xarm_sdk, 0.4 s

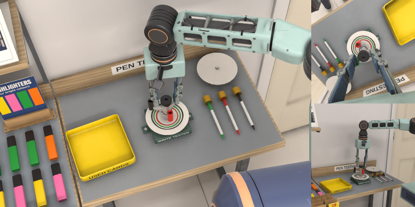R 543 169 135, 0 0 -100, 14 99 0, 42. Base. Camera -150 302 1159, 55 -8 -83, -23 -97 -6
arm.set_servo_cartesian([543.1, 168.6, 134.6, 179.9, 0.1, 171.7])
arm.set_gripper_position(257)
base.move(0.0, 0.0, 0.0)

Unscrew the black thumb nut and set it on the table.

arm.set_servo_cartesian([543.3, 169.2, 134.4, 179.9, 0.2, 119.9])
